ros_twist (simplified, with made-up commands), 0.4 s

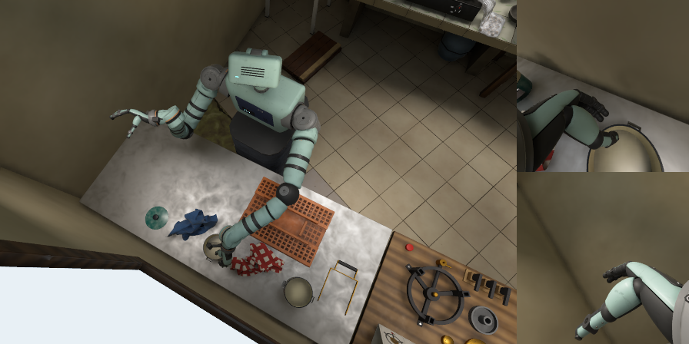R 498 -359 474, 95 -30 -11, -28 -94 21, 81, tips 13 -10 103, 18 89 104, 3 90 105. L 718 178 100, 23 -53 -82, -51 -78 36, 29, tips 13 -19 104, 18 -60 105, 3 -61 105. Base. Camera 657 400 1430, -27 -20 -94, -53 85 -3

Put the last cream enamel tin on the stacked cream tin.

right_twist: {linear: {x: 0.000, y: 0.000, z: 0.000}, angular: {x: 0.00, y: 0.00, z: 0.00}}
right_gripper: {position: 0.081}
right_thumb: {thumb_x: 0.000, thumb_y: 0.000, thumb_z: 0.000}
right_index: {index_x: 0.000, index_y: 0.000, index_z: 0.000}
right_middle: {middle_x: 0.000, middle_y: 0.000, middle_z: 0.000}
left_twist: {linear: {x: 0.000, y: 0.001, z: -0.039}, angular: {x: 0.00, y: 0.00, z: 0.00}}
left_gripper: {position: 0.021}
left_thumb: {thumb_x: 0.000, thumb_y: -0.012, thumb_z: -0.002}
left_index: {index_x: 0.001, index_y: 0.013, index_z: -0.002}
left_middle: {middle_x: 0.000, middle_y: 0.015, middle_z: 0.001}
cmd_vel: {linear: {x: 0.000, y: 0.000}, angular: {z: 0.000}}
